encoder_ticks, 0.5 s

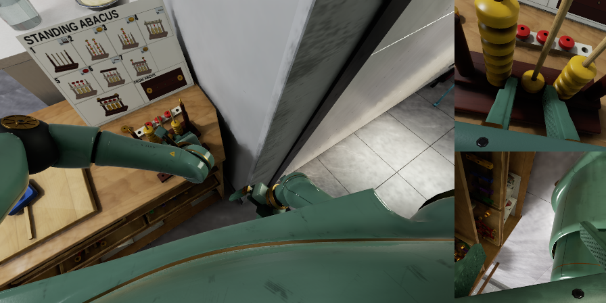R joints -15 29 -27 115 60 -69 85, 238 -107 676, 9 56 -82, -63 -61 -48, 110. L joints 77 8 -122 97 62 -122 -3, 484 83 788, 74 34 -58, 41 -91 0, 31. Torso joints 308. Camera 139 -16 1323, 44 -11 -89, -25 -97 0
1881,2375,1739,3361,2733,1257,3014,110,2925,2135,664,3149,2756,657,2017,31,308

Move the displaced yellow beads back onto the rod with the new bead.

1881,2375,1739,3361,2734,1258,3013,110,2970,2209,688,3328,2873,492,2127,31,308
